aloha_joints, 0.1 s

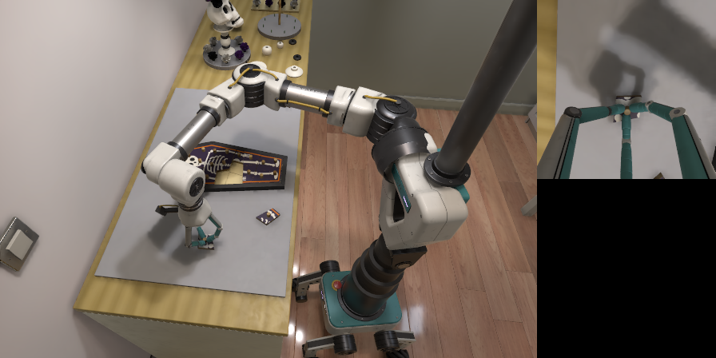R joints 97 30 -91 87 -89 90 -1, 561 -54 33, 0 0 -100, -52 -85 0, 8, tips 0 -9 199, 10 6 199, -9 5 199. Torso joints 291. Base. Camera 404 399 920, -4 -59 -80, -100 7 -1
[1.686, 0.526, -1.596, 1.526, -1.548, 1.567, -0.025, 0.04, 0.000, -0.009, 0.199, 0.010, 0.006, 0.199, -0.009, 0.005, 0.199, 0.291, 0.000, 0.000, 0.000]

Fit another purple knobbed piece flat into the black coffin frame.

[1.688, 0.526, -1.595, 1.526, -1.547, 1.568, -0.025, 0.02, 0.000, 0.006, 0.193, -0.010, -0.006, 0.190, 0.012, -0.007, 0.190, 0.291, 0.000, 0.000, 0.000]
